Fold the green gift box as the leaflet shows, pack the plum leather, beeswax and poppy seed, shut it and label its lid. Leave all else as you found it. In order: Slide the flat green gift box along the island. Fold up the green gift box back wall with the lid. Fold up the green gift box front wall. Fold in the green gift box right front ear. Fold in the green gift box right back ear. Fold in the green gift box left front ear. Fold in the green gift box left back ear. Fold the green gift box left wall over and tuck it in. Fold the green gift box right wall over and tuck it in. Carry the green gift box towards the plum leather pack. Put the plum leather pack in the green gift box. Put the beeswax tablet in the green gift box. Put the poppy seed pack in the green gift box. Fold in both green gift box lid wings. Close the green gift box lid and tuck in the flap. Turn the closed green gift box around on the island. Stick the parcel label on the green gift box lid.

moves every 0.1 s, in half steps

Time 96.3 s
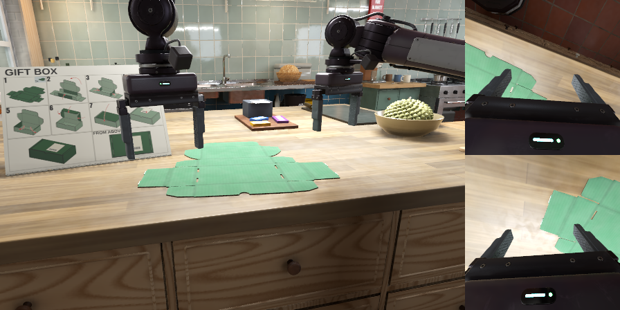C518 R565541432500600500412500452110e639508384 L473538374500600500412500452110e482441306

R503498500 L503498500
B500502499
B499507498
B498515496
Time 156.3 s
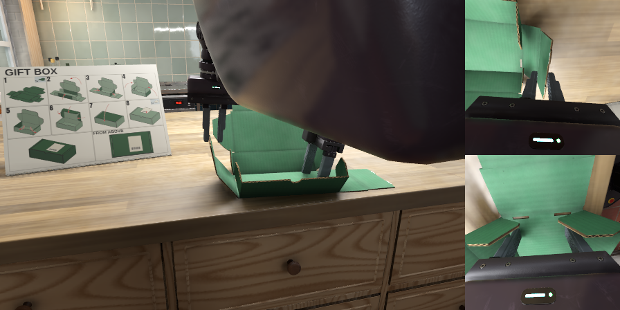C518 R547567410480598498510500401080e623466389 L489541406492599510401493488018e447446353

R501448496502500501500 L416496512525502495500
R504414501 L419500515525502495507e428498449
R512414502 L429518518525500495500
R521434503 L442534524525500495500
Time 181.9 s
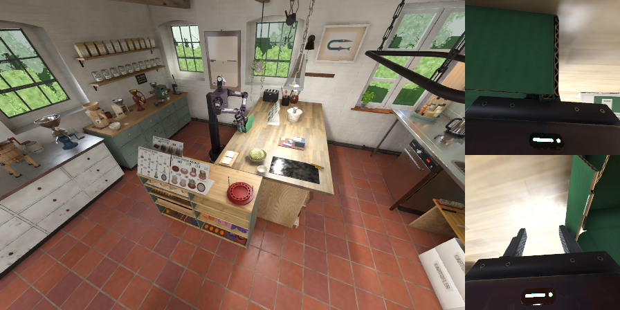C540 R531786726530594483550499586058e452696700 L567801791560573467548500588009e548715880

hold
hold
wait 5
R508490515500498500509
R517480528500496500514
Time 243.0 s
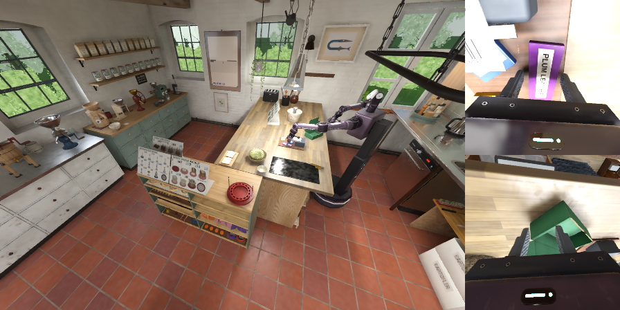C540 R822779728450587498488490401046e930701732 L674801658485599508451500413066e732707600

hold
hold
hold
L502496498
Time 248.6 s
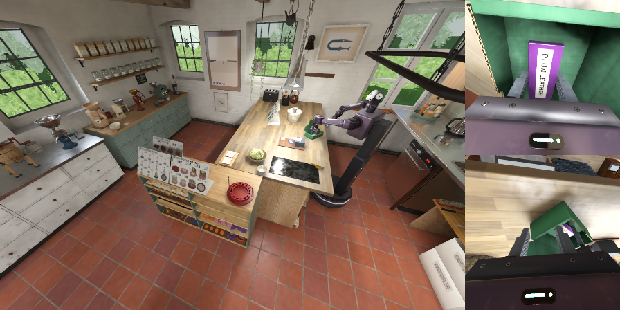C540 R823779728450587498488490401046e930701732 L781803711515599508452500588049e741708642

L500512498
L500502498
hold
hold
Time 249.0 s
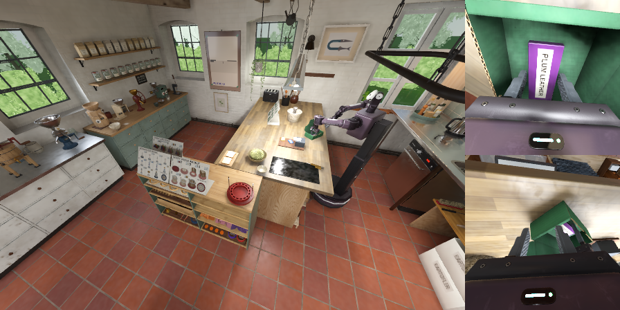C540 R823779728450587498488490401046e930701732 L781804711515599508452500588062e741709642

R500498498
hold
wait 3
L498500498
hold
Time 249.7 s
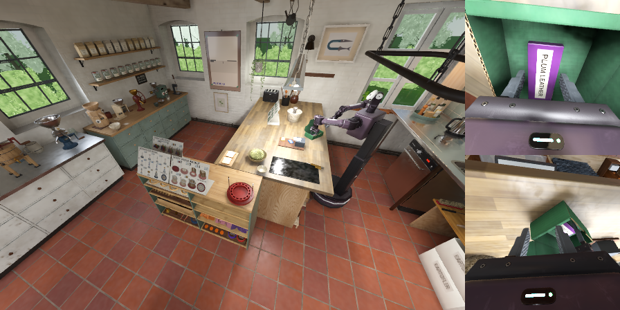C540 R823779728450587498488490401046e930701732 L780804711515599508452500588062e741709642

hold
hold
L500478496e500484502
L498454496
L498436498
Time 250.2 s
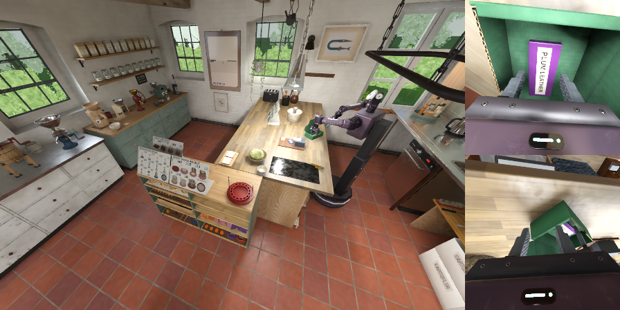C540 R822779728450587498488490401046e930701732 L780799711515599508452500588062e740706641

L495428493
L474424477
L452430459500496500500
L437456449502482500500
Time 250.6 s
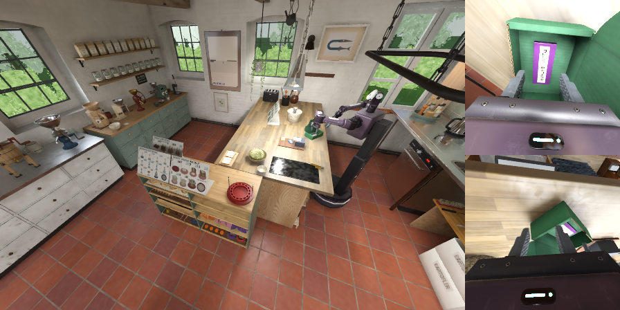C540 R823779728450587497488490401046e930701732 L775784706515599509451499587062e737699633

L433484449504466500500e474496423
L433498451504458500500e480500423
L433498454504456500500
L434498457504456498500
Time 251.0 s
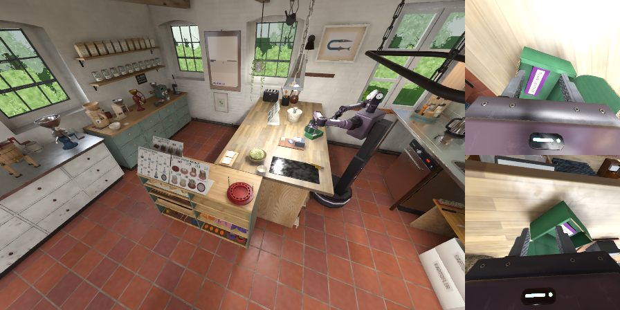C540 R822779728450587498488490401046e930701732 L761782697511598515431497573062e732699615

L436494461504456500500
L438496459504458500500
L438494461504458500500
L440494463504456500500
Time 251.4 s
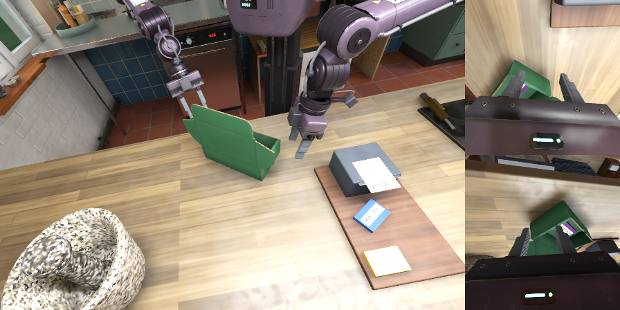C550 R454615395526587457592490537046e399537487 L528617347479597494507495400062e610537377

L557494464498456503500
L554494462498458503500
L549492458498458503500
L540490450498456503500
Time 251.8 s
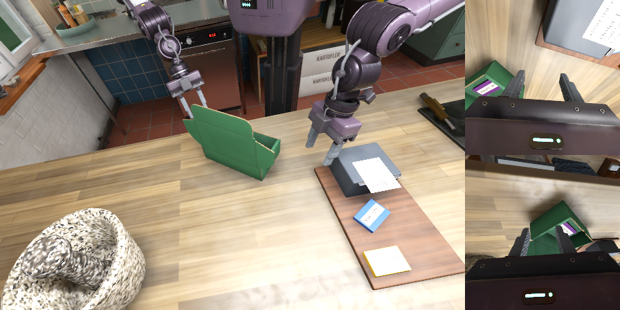C550 R454615394526587457592490537046e399537486 L540616338479597485539494408062e618538383

L531488441498456503500
L523486433498456503500e484494489
L516486428498458503500e477492481
L512486423496458502500e468492475
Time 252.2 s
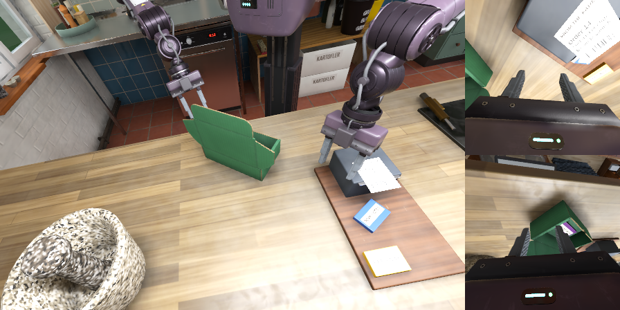C550 R454615394526587457592490537046e399537486 L545613323483596478567495426062e616537381

L512486420496456502500e463496472
L510486419498456503500e458494473
L514488422498458503507
L515488423495458504500
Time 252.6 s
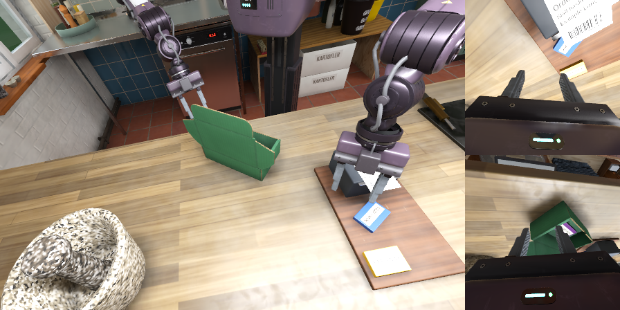C550 R454616394526587458592490537046e399537487 L548611304489595472588496452062e608536376

L519490428495456504521
L527494434498456503500
L535498436498458503521
L540502440496458502500
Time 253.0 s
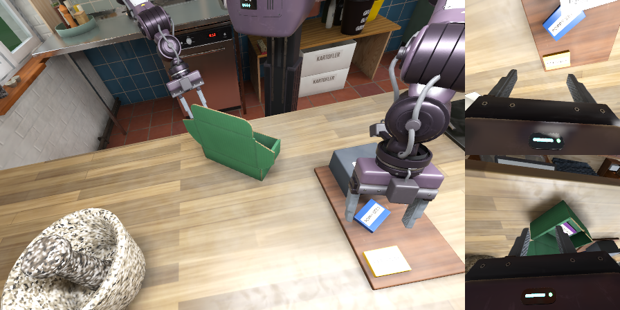C550 R454615394526587457592490537046e399537487 L554610288496595468599498484091e599536371

L542506444496458502500
L539508454498464503500
L530506467498472503500
L516502484497484500500
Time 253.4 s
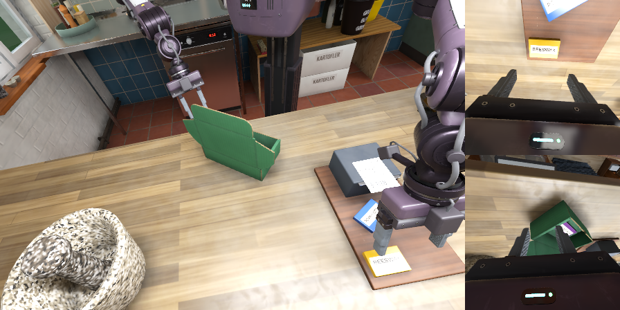C550 R454615394526587458592490537046e399537487 L562612277503594467599500511091e591537368

hold
hold
hold
hold
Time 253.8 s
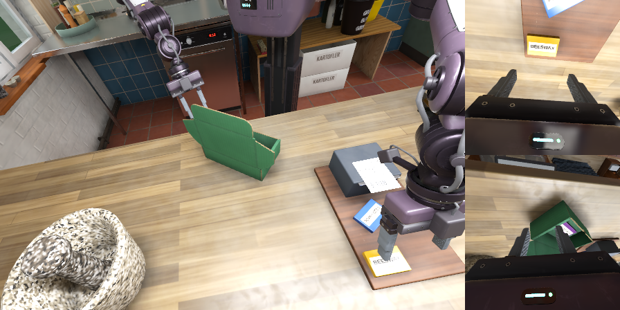C550 R454615394526587457592490537046e399537487 L563612277504594466599500513091e590538368

hold
hold
L498496506
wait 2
L499498504
hold
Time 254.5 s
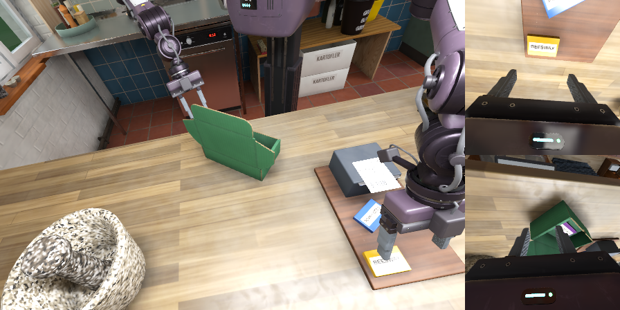C550 R454615394526587457592490537046e399537487 L563612277504594466599500513091e590537368

L498508503
L498528503
L497546505
L495556507
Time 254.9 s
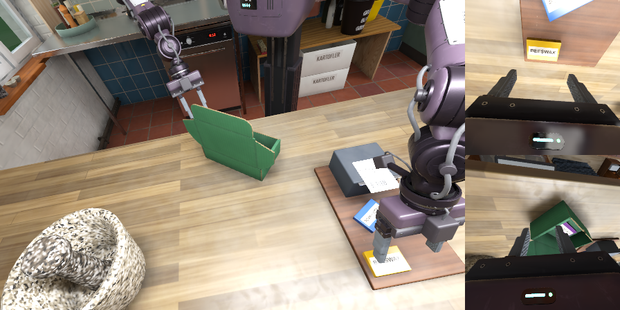C550 R454615394526587457592490537046e399537487 L562618277505594466599500513091e589540367

L497556505e479522495
L498552506e477520494
L498544506
L499536504
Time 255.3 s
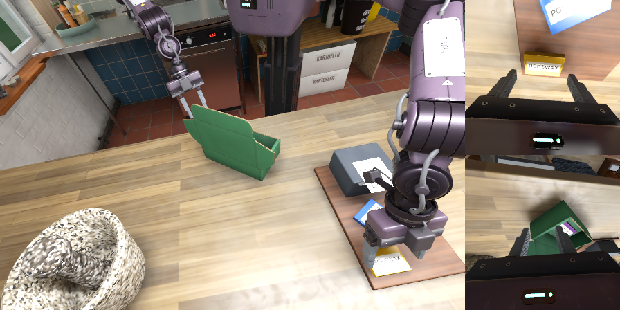C550 R454615394526587457592490537046e399537487 L562630277505594466599500513091e587545367

L499530504
L499524504
L499514504
hold
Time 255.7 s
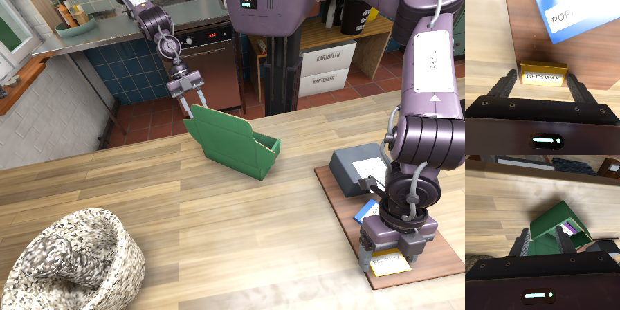C550 R454615394526587458592490537046e399537487 L562636277505594466599500513091e585548367

hold
hold
L500496503500500500477
hold
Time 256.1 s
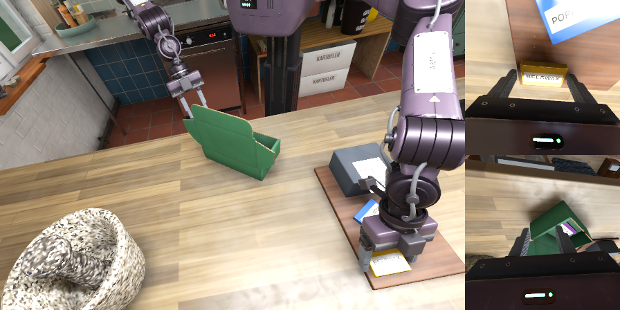C550 R454615394526587457592490537046e399537487 L562636277504594466599500513091e585548367

hold
hold
hold
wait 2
L501496506500500500492
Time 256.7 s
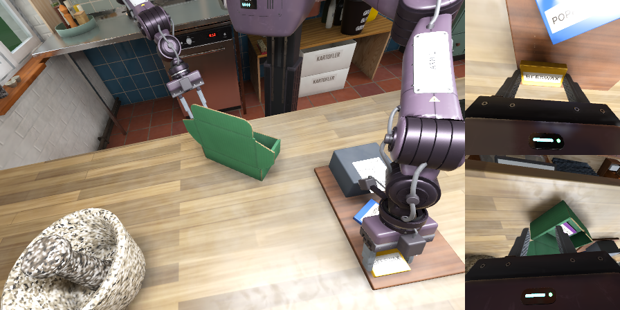C550 R454615394526587457592490537046e399537487 L562636277504594466599500513074e585548367

L501492506
L499486504
L499472504
L501456506
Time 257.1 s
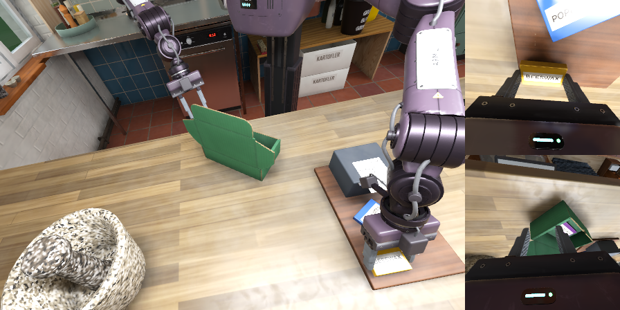C550 R454615394526587458592490537046e399537487 L562634277504594466599500513074e586546367

L501456506
L499476504
hold
hold
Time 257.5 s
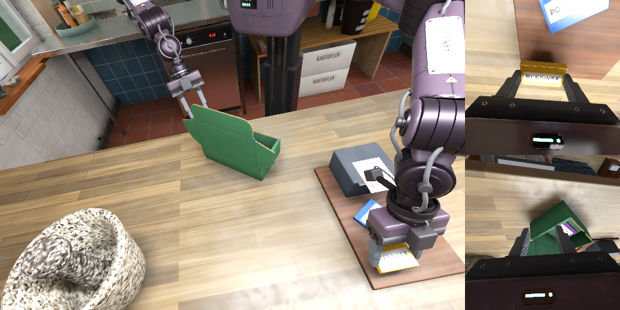C550 R455615395526587457592490537046e399537487 L562628277504594466599500513074e587544367

hold
L491478523500506500500
L481458545499510502500
L472454564499514502500
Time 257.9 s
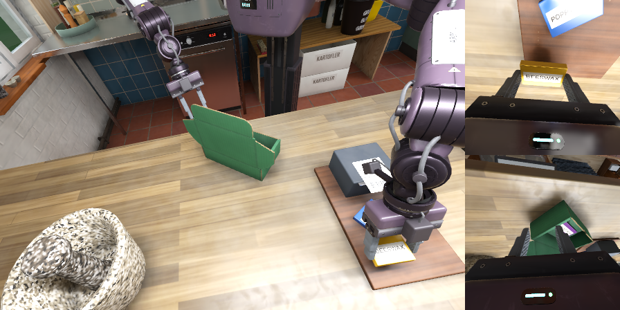C550 R454615394526587458592490537046e399537487 L560624281503594466600501509074e594542369

L463462577500518500500e547478516
L455476581500520500500
L451490583501520498500
L447498585501520498500
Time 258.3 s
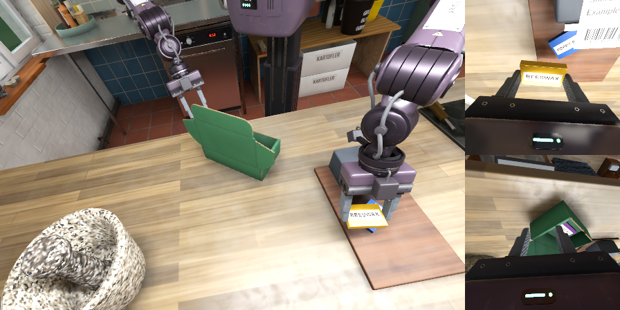C550 R454615395526587457592490537046e399537487 L551619298498594465600500495074e604539373

L445498589500520500500
L445498593502518501500
L442496594502518501500
L439496594500520500500e493496495
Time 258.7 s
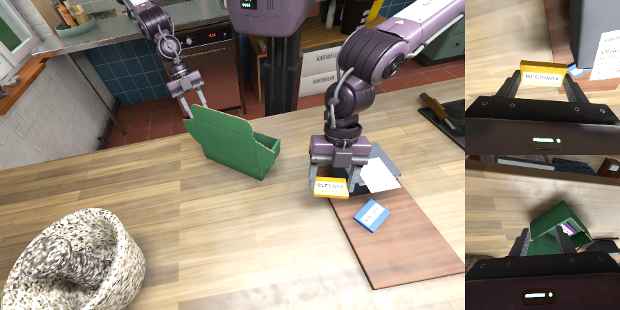C550 R455615394526587458592490537046e399537487 L540619315494594466598500483074e607540375

L437498593500520500500
L434498591500520500500
L434498588500520500500
L433498585500520500500
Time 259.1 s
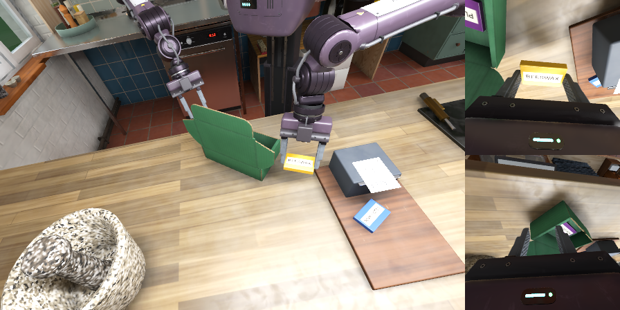C550 R454615394526587457592490537046e399537486 L526619335489594467595500468074e604540373

L433498582501520498500e450500474
L430498575501518498500e441496473
Re500498497 L429498570502518501500e438500476
L428500564502518501500e432500479
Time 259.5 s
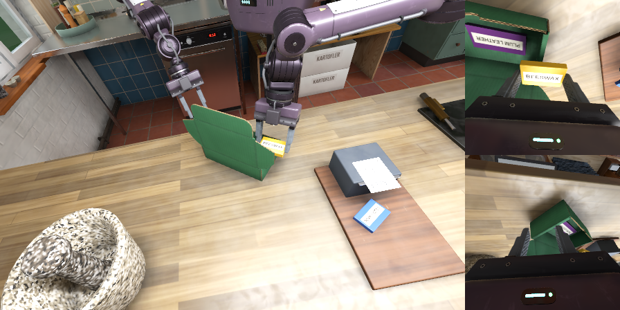C550 R454615394526586457592490537046e399536486 L508618353484594470588500453074e592539368

L430502558500516500500
L427508549499510502500
L431528542500504500500
L452544530
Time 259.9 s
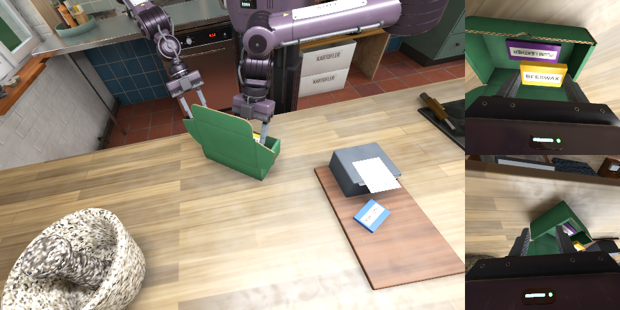C550 R454615395526587457592490537046e399537486 L493622364482594471584500446074e575542365

L477554516
L495552507
L503542502e497516500
L503530502
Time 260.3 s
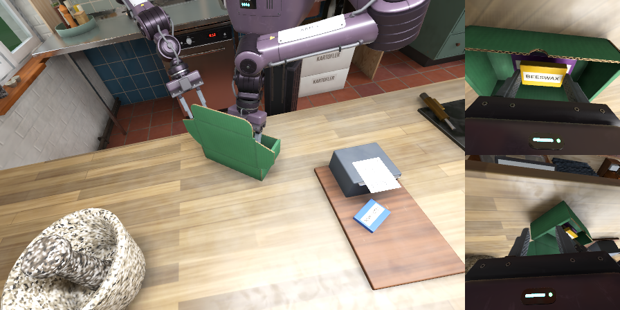C550 R454615395526587457592490537046e399537486 L489633366482594471584500446074e570547365

L502520501499500502513
L502512501
hold
hold
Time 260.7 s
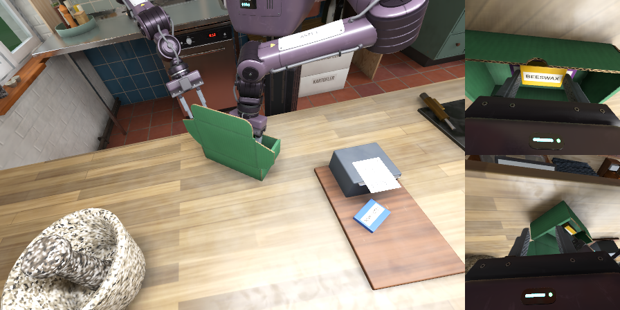C550 R454615395526587457592490537046e399537486 L489636366481594471584500446079e570549365

hold
hold
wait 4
L503498500
hold
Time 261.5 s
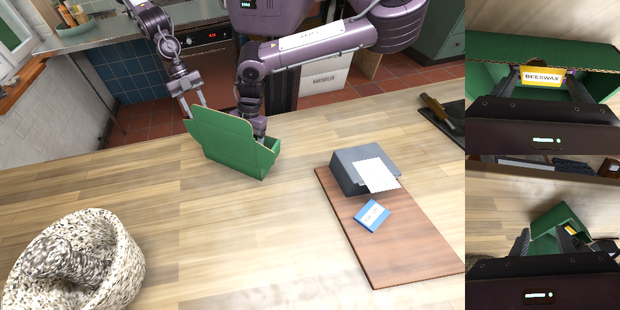C550 R454615395526587457592490537046e399537486 L490636366481594471584500446087e571549365

hold
hold
L502482501
L502464501
L506448499
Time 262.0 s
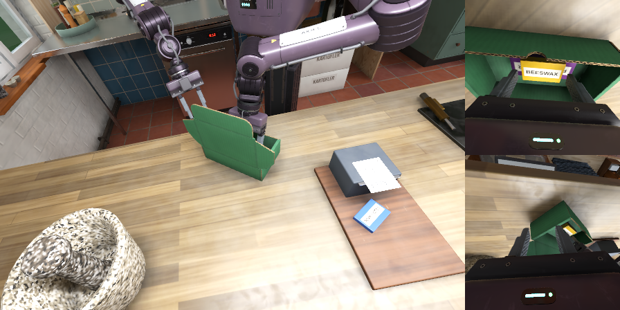C550 R454615395526587457592490537046e399537486 L490632366481594471584500446087e571547365

L512438496
L535438488e533462501
L557442474501500498494e557448503
L571462455503504495500e570462508
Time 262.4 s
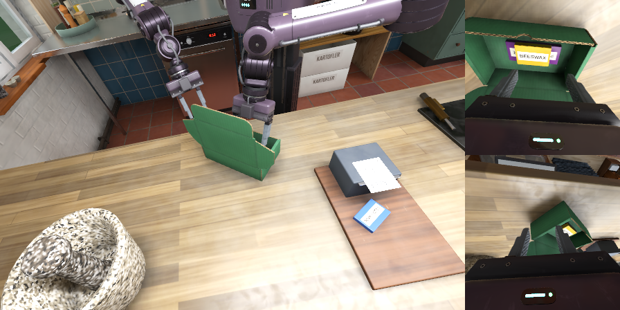C550 R454615395526587457592490537046e399537486 L495621363481594471584500446087e579539365

L576484436503510492491e573480514
L578494427504512491500
L576494426504512491488
L575494428504510491500
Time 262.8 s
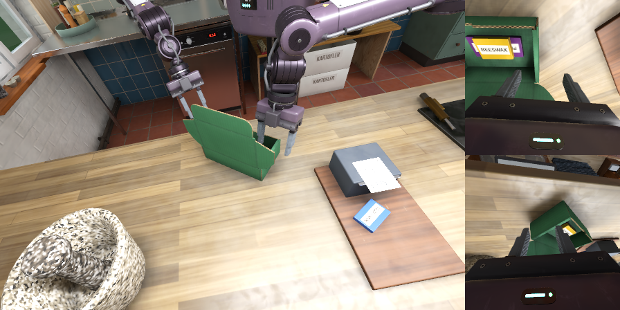C550 R454615394526587457592490537046e399537487 L513617347485596475579497439075e595536370

L575494428504510491500
L575492428504512491500
L575494428504512491495e522494511
L575494428503510492500e514490508
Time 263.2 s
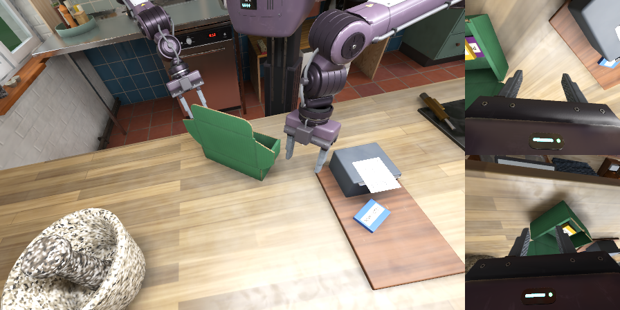C550 R454615395526587457592490537046e399537487 L530616331489597480573494432070e604535373

L575494428501510491497e505490503
L575494428502512490500
L577492429504512491500
L575492431504510491500
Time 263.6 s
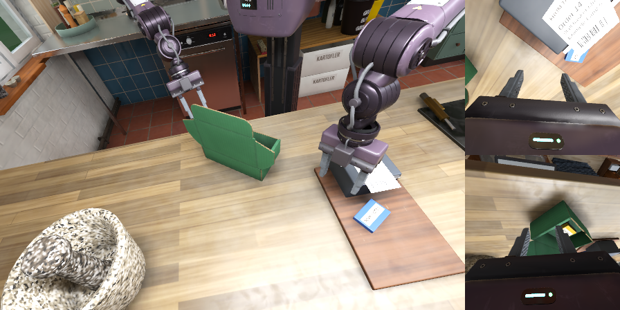C550 R454615394526587457592490537046e399537487 L546615315494599484567492426067e605534374

L573494431502510490500
L560494442501510491500
L547494457502508494497e472488488
L524496480500504497497e478490489
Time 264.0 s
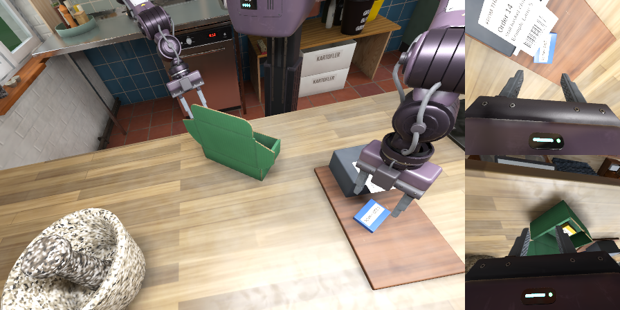C550 R455615394526587458592490537046e399537487 L560614301499599487561490421067e600533372

L506496495498500499497e486492495
L500498503498500499497e491502496
L498494503498500499497e489500495
L499498504e489498495
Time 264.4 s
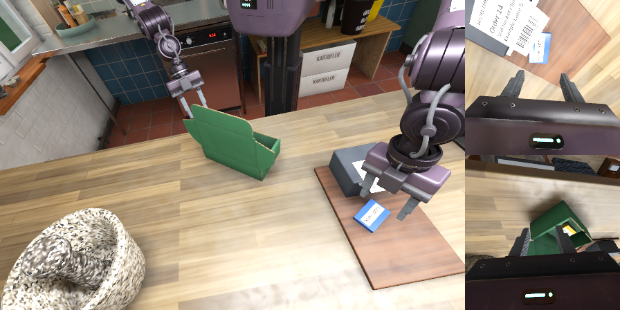C550 R454615394526587457592490537046e399537487 L561614300499599486560490421064e600532372

L499500504500500500500e489500495
L499498504e492502497
hold
hold
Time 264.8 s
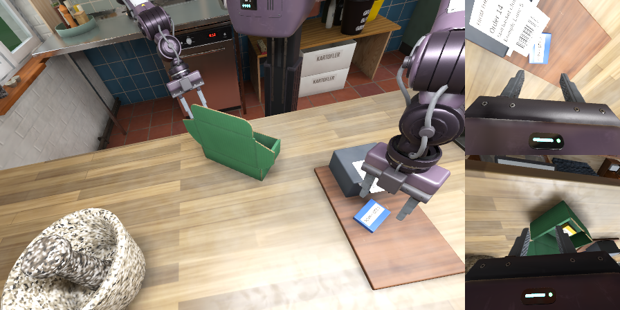C550 R454615394526587458592490537046e399537487 L561614300499599486560490421064e600532372

hold
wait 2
L498498503
hold
hold
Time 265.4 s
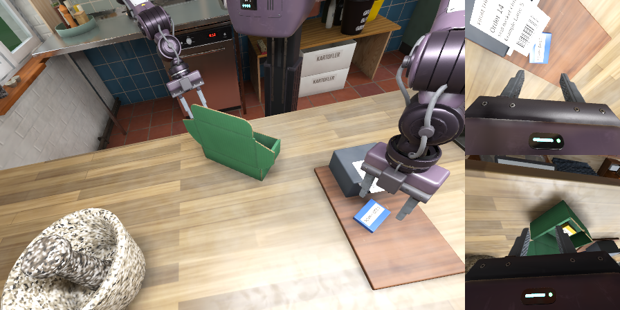C550 R454615394526587457592490537046e399537487 L561614300499599486560490421064e600532372

hold
L501512506504500501500
L500530507510500500500
L501544506513500499500
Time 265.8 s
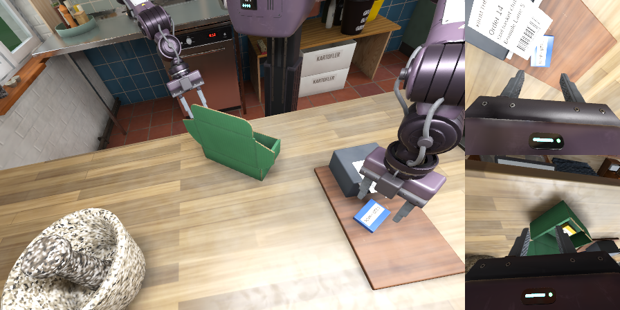C550 R455615395526587457592490537046e399537487 L561619301499600492560494421064e597533370

L500552507513500499500
L501554508513498499500
L503552510508500499500
L503544507503500500500
